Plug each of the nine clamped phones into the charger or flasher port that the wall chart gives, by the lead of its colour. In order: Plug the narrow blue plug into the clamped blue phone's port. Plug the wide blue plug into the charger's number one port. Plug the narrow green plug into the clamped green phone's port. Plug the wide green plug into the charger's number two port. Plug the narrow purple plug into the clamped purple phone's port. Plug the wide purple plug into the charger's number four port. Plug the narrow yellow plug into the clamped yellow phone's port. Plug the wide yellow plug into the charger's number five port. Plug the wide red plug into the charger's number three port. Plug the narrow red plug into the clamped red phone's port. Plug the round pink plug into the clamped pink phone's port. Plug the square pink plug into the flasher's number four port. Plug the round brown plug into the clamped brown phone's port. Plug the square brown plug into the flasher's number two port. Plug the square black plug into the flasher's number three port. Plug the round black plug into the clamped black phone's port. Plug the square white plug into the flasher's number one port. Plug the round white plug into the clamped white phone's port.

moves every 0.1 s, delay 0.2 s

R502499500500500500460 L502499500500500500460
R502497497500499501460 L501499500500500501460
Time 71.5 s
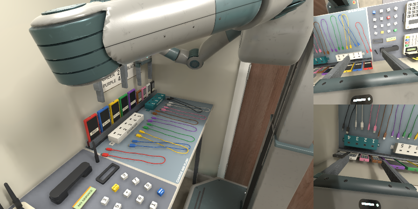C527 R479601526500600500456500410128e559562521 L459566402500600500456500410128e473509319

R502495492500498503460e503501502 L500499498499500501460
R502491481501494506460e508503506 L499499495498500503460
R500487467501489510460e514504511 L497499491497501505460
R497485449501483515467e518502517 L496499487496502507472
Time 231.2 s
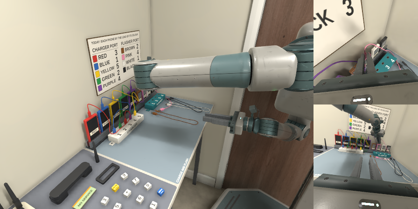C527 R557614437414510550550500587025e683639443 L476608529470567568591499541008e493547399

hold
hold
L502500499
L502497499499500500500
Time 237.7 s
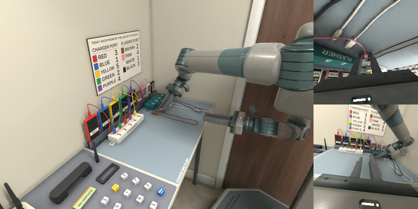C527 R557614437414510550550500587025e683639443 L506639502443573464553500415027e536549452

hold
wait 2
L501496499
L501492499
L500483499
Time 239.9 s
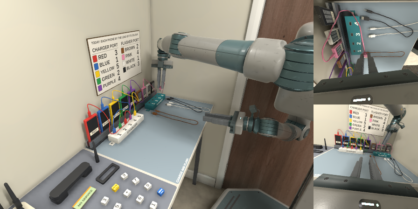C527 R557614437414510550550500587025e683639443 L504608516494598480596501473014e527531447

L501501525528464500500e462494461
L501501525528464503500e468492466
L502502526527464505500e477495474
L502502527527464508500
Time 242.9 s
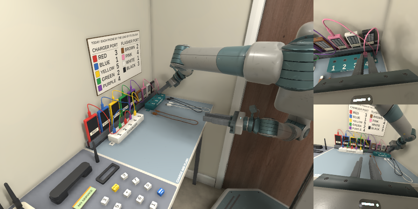C527 R557614437414510550550500587025e683639443 L502628546435569531544500590014e530544449

hold
L500502499500500499500
L499503499
L499506499
L499509499500500499500
L499511499499500498500
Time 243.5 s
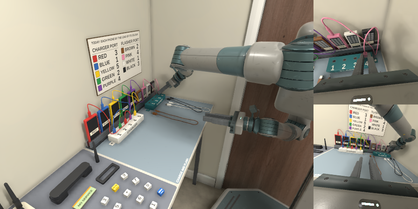C527 R557614437414510550550500587025e683639443 L502628546435569532544500590014e530545449

L499511499
L499511499499500497500
hold
L500507499499500499500
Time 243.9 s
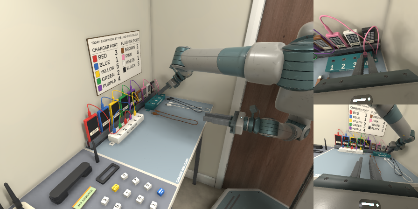C527 R557614437414510550550500587025e683639443 L502629546436570532544500590014e531546449

L500506499499500501500
L500504499500500501500
L500502499
hold
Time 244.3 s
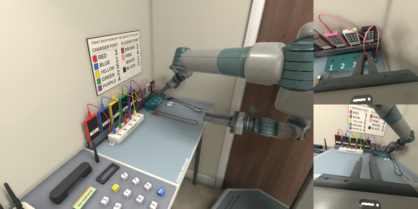C527 R557614437414510550550500587025e683639444 L502631546436570531544500590014e531547449

hold
hold
L500499499500500500500
L500497499
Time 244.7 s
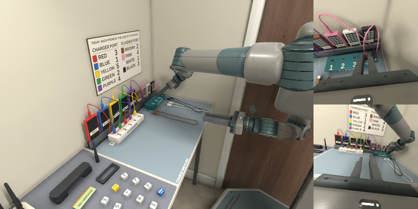C527 R557614437414510550550500587025e683639444 L502631546435569532544500590014e531547449

hold
hold
hold
L500497499501500501513
hold
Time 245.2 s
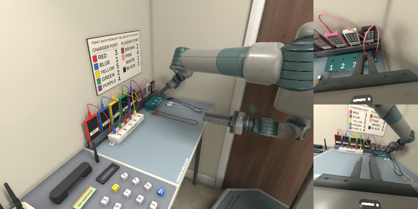C527 R557614437414510550550500587025e683639443 L502630546436570531544500590014e531546449

hold
hold
hold
L503497498
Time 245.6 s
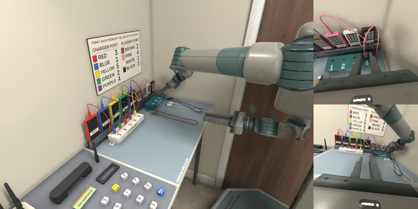C527 R557614437414510550550500587025e683639443 L502630546435569532544500590027e530546449

L507493496
L513487492
L519481489
L522474488e494478499
L522469488499501499500e493473498
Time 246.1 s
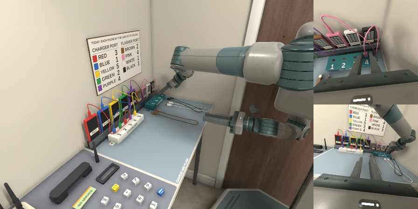C527 R557614437414510550550500587025e683639443 L503629545435569532544500590027e530545448

L516462489498505497500e485466491
Re499500501 L510460488495510493500e476462482
L503466485491518488500
L499478481487525483500
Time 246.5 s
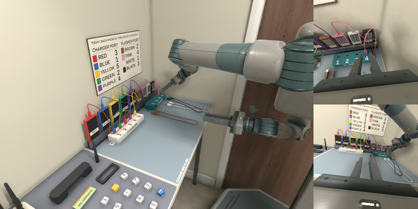C527 R557614437414510550550500587025e683639443 L510620541436570533545500589027e527536447

L497488479484531481500
L496493478482534480500e467483464
L497494479480536482500
L496494481479536484500
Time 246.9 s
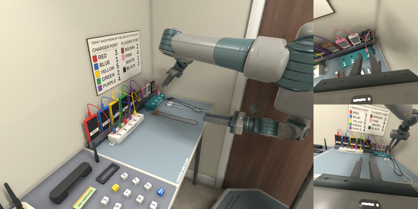C527 R557614437414510550550500587025e683639443 L510612536455582536564502576027e515526436

L496495481478537486500
L495496480477538489500
L495497479476539491500
L496496479476540494500
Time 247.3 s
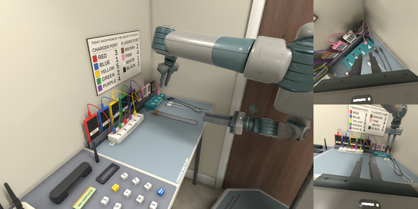C527 R557614437414510550550500587025e683639443 L509610530484595527589502546027e509524430

L495496479477540497500
L496497479478540500500
L495497479479539503500
L494497480481539505500
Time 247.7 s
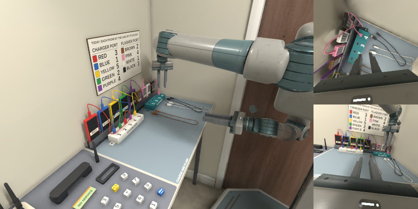C527 R557614437414510550550500587025e683639443 L507610523500600505600500504027e515528436

L494497480483539507500
L494497481486540508500
L493497481488540508500
L494497482490540508500
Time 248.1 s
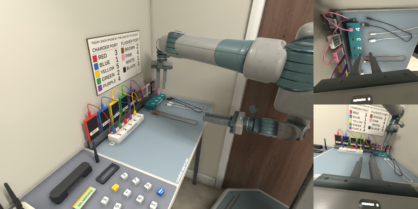C527 R557614437414510550550500587025e683639443 L505609517494599485592500462027e523529444

L494497482492539508500
L495498482494539508500
L495498482496539507500
L496498482497539506500
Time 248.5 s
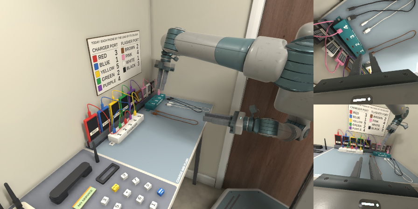C527 R557614437414510550550500587025e683639443 L503608512477595479567500426027e521526442

L496498483498539505500
L497498483498539504500
L498500483499539503500
L498502483499539502500e474487463
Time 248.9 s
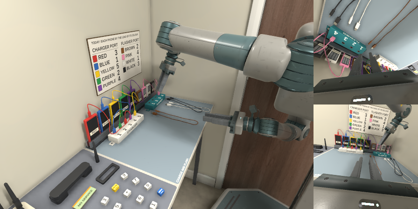C527 R557614437414510550550500587025e683639443 L501608506463592489530501404027e513519434

L499511484500537501500e475494464
L499521485500535500500
L500534486500530500500
L500543489500523500500
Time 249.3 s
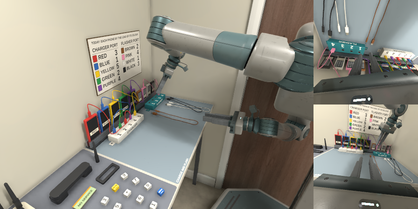C527 R557614437414510550550500587025e683639443 L500609501458591506487500401027e505515422

L501542493500515500500
L501533496500508500500
L502521499
L501510499
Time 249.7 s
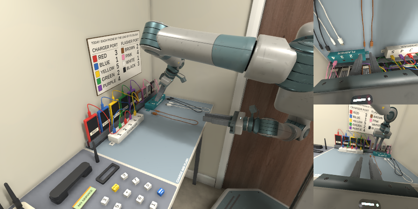C527 R557614437414510550550500587025e683639443 L499621497462591517459500409027e500521415

hold
hold
hold
L501501500501500503494
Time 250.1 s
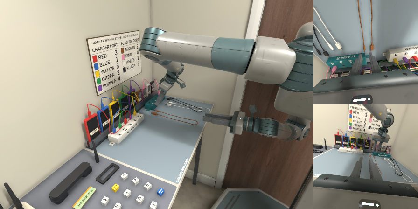C527 R557614437414510550550500587025e683639443 L499627497462591518456500410027e499524415

L500504501503501507500
L500510502506502514500
L499515503510503519500
L500518503511504521500
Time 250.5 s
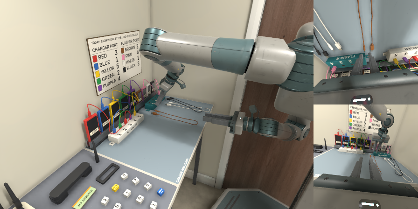C527 R557614437414510550550500587025e683639443 L499627497460590519456500410021e500525415

L500517504512504520500
L501515503509503515500
L502514502506502510500
L501513501
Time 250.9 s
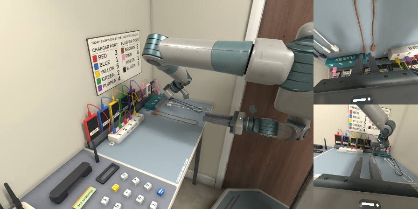C527 R557614437414510550550500587025e683639443 L499632498443577529453499412021e501531419

L501513500
L501511500
L501508500
hold
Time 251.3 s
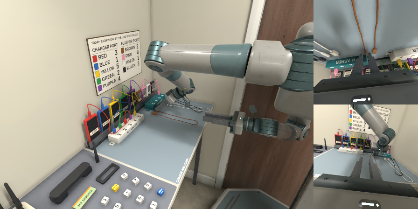C527 R557614437414510550550500587025e683639443 L499637499438570534452500412021e503537421

L501501499
hold
hold
L501499499500500500479
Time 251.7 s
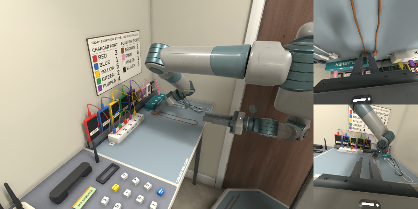C527 R557614437414510550550500587025e683639443 L499639499438570534452500412021e503539422

hold
hold
L501499500
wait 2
L501496500
L501492500
L501483500
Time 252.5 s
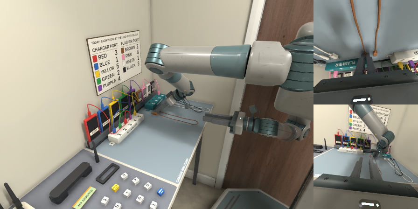C527 R557614437414510550550500587025e683639443 L499640499438570534452500412008e503539421

L501473500e498478499
L501463500
L501455499
L501447499
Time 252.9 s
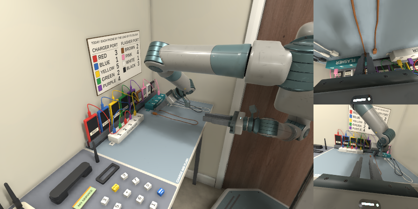C527 R557614437414510550550500587025e683639443 L499636499438570534452500412008e503536421

L501439499
L499433500500498500500
L499428501500495499500
L496431502499489499500
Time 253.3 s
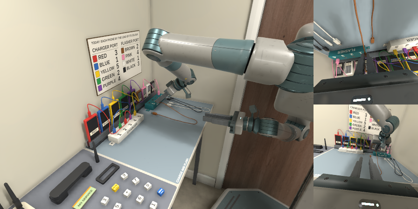C527 R557614437414510550550500587025e683640443 L499620499438570534452500413008e501524419

L492438503498481498500
L489453504498474496500
L487469505498469495500
L486483506499466494500
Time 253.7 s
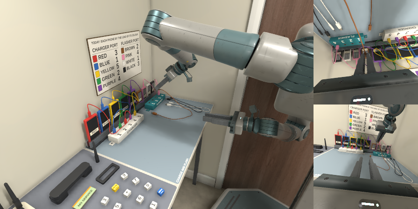C527 R557614437414510550550500587025e683640443 L497599499436571528460500408008e503510417

L486492506499464493500
L485497505500463491500
L486499504501463490500
L486500504503464489500
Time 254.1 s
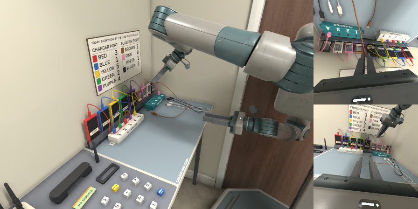C527 R557614437414510550550500587025e683640443 L492591501435576503495500400008e509508425

L487500503505464488500
L488501503507464486500
L488501502509464485500
L490501503512464484500
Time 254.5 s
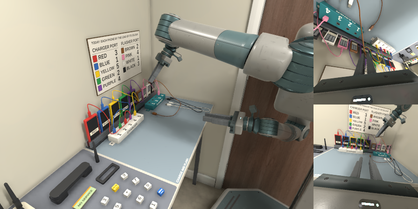C527 R557614437414510550550500587025e683640443 L488591503449583481535500406008e514515433

L491501502515464483500
L492501502518463483500
L493502501522463483500
L494503501525464485500
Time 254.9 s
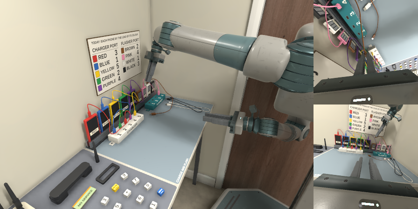C527 R557614437414510550550500587025e683640443 L484592504474593475569500428008e516520437

L495502502528464486500e456504444
L494502503532464488500
L489501507535464490500
L485502510537464494500
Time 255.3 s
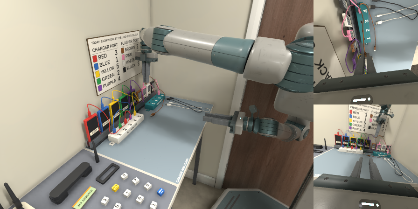C527 R557614437414510550550500587025e683640443 L482593504496600494592501461008e507523426

L482502512539464498500
L482502513539465501500
L485501513537467504500
L489502513533473506500
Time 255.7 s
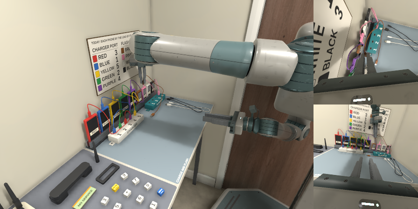C527 R557614437414510550550500587025e683639443 L476595507498595531600502501008e493526402

L492506512526479506500
L494511511518486505500
L495515510
L496517509
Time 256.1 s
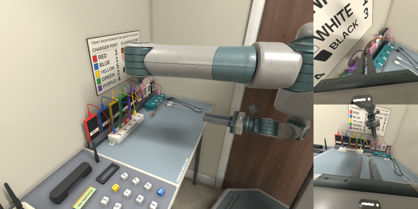C527 R557614437414510550550500587025e683639443 L471596511478577559594501534008e488532387

L498515506502499501500
L499510504
hold
hold
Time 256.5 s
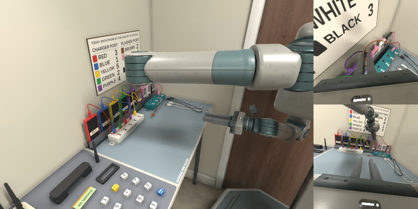C527 R557614437414510550550500587025e683639443 L469601514472571564591500541008e488538387

hold
L502499500
hold
hold
L503499500
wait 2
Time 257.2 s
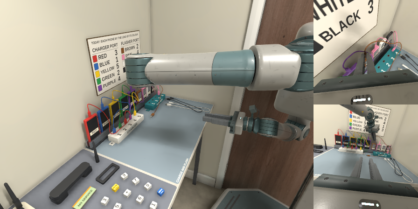C527 R557614437414510550550500587025e683639443 L469603514471571564591500541008e489539387

hold
L502500500
L501501500
L501502500
L501502500
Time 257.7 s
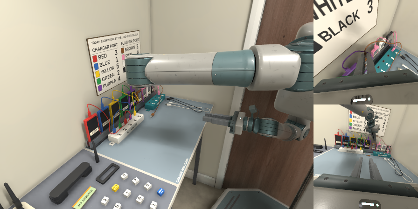C527 R557614437414510550550500587025e683639443 L469603514471571564591500541008e489539387

L501503500
L501504500
L501505500
L502506500
